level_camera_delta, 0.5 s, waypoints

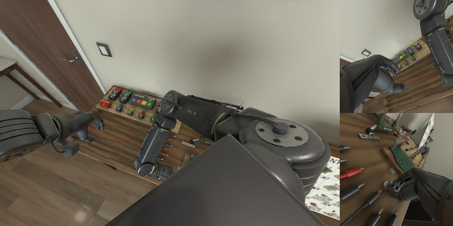R -16 741 136, -1 100 -1, 100 1 -8, 5, tips 13 31 105, 19 49 105, 6 49 105, -8 34 49, -18 34 44. L -235 368 183, 0 100 0, -17 0 -98, 30, tips 12 -18 105, 20 -60 105, 5 -61 105, -8 -34 55, -18 -33 50. Base. Head -34 54. Camera 1579, 0 81 58, 100 0 0

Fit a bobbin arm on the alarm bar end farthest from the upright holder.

R454475440481566506495t502517493i499491497m499492496r500501499l500501499 L500500500500500500499t500500500m500500500r500500500l500500498 B500500500 E500500
